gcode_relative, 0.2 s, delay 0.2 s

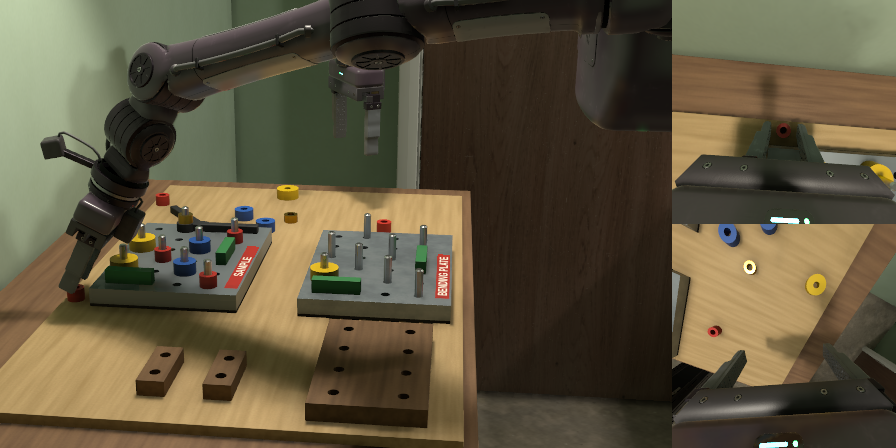R 444 -334 119, 0 0 -100, 50 -87 0, 110. L 752 103 45, 45 0 -89, 0 -100 0, 36. Base. Camera 297 1242 523, 11 -94 -33, -99 -11 0

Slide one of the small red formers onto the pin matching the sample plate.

T2 G91 G1 X0.1 Y0.4 Z-1.8
